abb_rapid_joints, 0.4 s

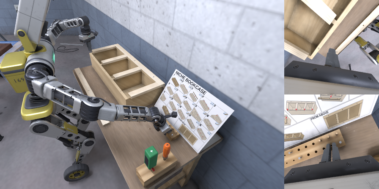R joints 79 51 -105 47 106 -39 -9, 618 -489 51, 50 0 -87, 0 -100 0, 6. L joints 91 75 -72 125 102 -105 -3, 330 298 252, -1 0 -100, -82 -57 1, 0. Torso joints 360. Base. Camera 267 -936 810, 29 69 -66, 93 -38 1
T_ROB_R: MoveAbsJ [79.5,51.2,-104.6,46.5,106.2,-39.2,-8.9], vmax, fine, tool0;
T_ROB_R: g_MoveTo 6.3;
T_ROB_L: MoveAbsJ [90.9,74.9,-71.8,125.4,101.8,-105.5,-2.9], vmax, fine, tool0;
T_ROB_L: g_MoveTo 0.0;
Set_torso [359.6];
Set_base [0.0,0.0,0.0];

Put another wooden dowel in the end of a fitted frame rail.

T_ROB_R: MoveAbsJ [87.9,54.3,-109.8,53.9,102.7,-41.8,-4.4], vmax, fine, tool0;
T_ROB_R: g_MoveTo 0.0;
T_ROB_L: MoveAbsJ [90.8,75.0,-71.8,125.4,101.8,-105.4,-2.9], vmax, fine, tool0;
Set_base [0.0,0.1,0.0];
